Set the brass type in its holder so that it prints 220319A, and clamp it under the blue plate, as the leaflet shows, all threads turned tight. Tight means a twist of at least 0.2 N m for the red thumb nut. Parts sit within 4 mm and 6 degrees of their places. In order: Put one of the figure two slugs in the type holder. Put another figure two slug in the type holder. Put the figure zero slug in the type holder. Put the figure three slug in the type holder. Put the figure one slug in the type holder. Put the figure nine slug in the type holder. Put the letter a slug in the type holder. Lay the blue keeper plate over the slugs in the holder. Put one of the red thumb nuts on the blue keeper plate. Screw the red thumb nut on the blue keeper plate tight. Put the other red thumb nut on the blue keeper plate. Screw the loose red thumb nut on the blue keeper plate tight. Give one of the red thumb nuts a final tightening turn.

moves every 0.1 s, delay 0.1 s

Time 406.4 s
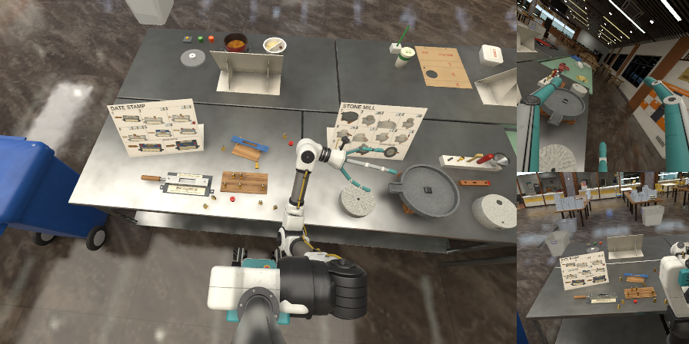C565 R618697343596508471472495404175t500404700i583548700m417548700e534738285

R499499499
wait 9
B500500503
B499501511
B498502521
B496504532
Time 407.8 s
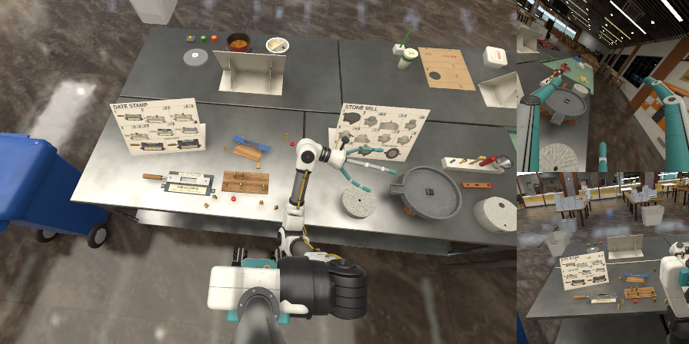C565 R618697343596508471472495404175t500404700i583548700m417548700e534738285

B495505543
B494506553
B494506561
B493507568
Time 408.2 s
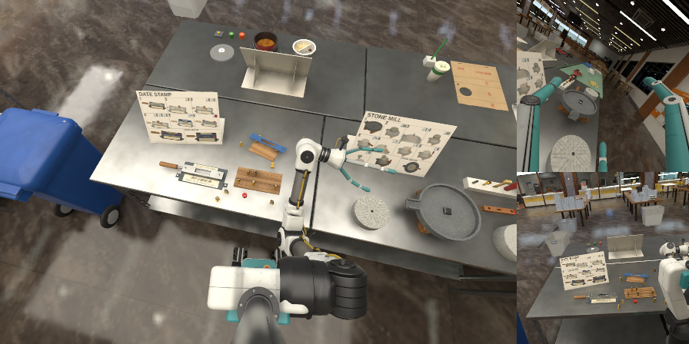C565 R617697343596508471472495404175t500404700i583548700m417548700e534738285

B492507573
R499498498 B491508578
B491508581
B491508582
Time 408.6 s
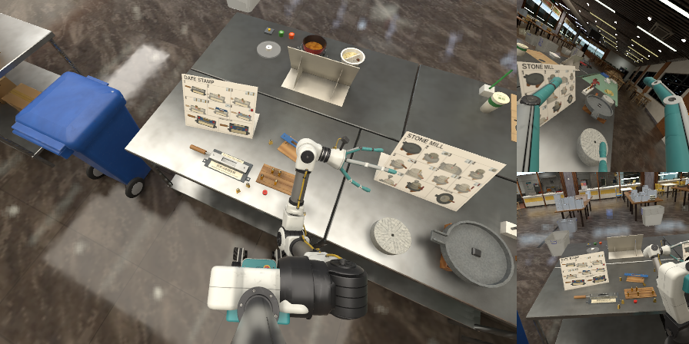C565 R618697343596508471472495404175t500404700i583548700m417548700e535738285

B491508581
B491508580
B491508577
B492507571
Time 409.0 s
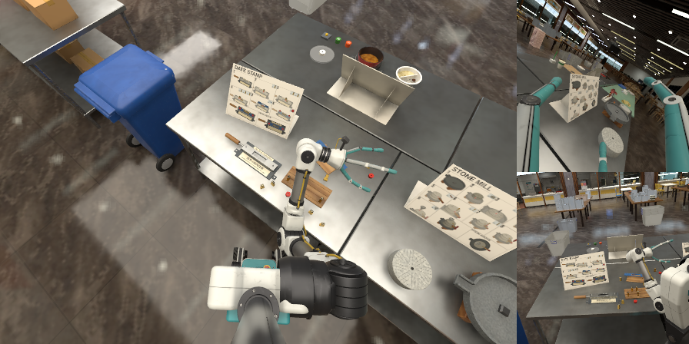C565 R618696342595508471472495404175t500404700i583548700m417548700e535738285

B493507565
B494506557
B495505549
B496504539
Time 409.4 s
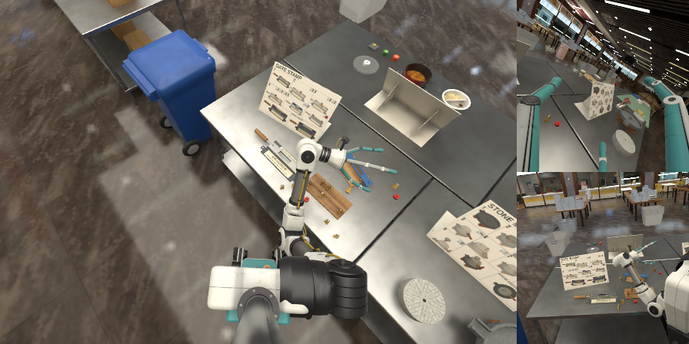C565 R618696342596508471472495404175t500404700i583548700m417548700e535738285

B497503529
B498502518
B499501508
B500501511
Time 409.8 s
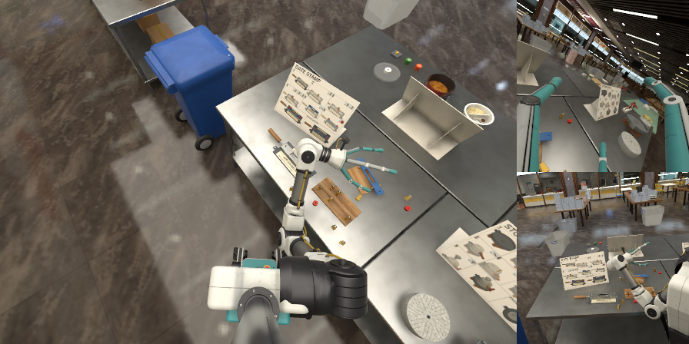C565 R619696343596508471472495404175t500404700i583548700m417548700e535738285

B501501524
B501502541
B501503554
B501504564
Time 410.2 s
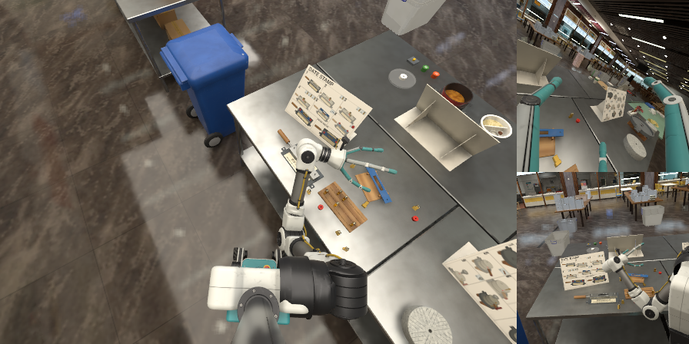C565 R618697343596508471472495404175t500404700i583548700m417548700e533738286

B501504570
B501504570
B501503566
B501503557
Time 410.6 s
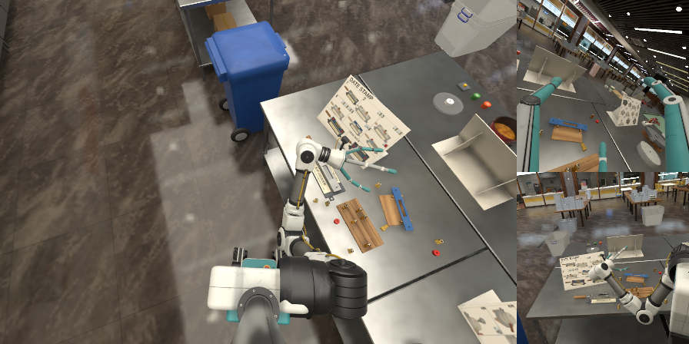C565 R618696343596508471472495404175t500404700i583548700m417548700e535738284

B501502544
B501502528
hold
hold
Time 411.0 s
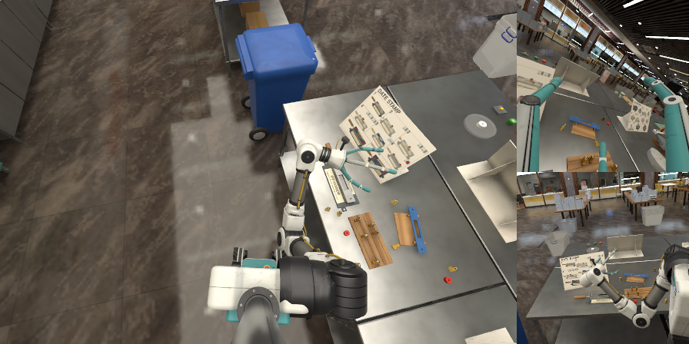C565 R618696342596508471472495404175t500404700i583548700m417548700e535738285

hold
hold
hold
hold
